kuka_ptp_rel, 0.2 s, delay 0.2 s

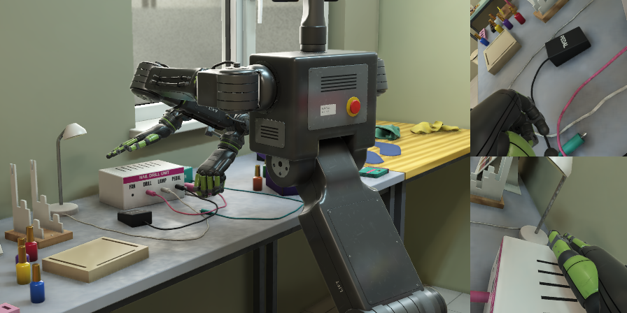R joints 76 -3 -85 39 -64 48 139, 573 153 101, -13 26 -96, 35 92 20, 31, tips 55 104 75, 27 145 95, 5 154 102, -18 145 97, -40 122 86. L joints 91 9 -118 111 -87 98 19, 317 99 48, -1 -1 -100, 14 -99 1, 8, tips 18 -31 106, 18 -63 108, 6 -43 74, -10 -41 66, -21 -39 60. Torso joints 422. Base. Camera -1299 1276 573, 77 -60 -20, -62 -79 0

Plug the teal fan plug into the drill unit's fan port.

R: PTP_REL {A1 0.01, A2 0.04, A3 -0.02, A4 0.09, A5 -0.02, A6 -0.03, A7 0.06}
R: GRIP(30.4)
L: PTP_REL {A1 -1.75, A2 0.11, A3 -0.61, A4 -2.62, A5 -0.28, A6 -1.03, A7 0.40}
L: GRIP(7.8)
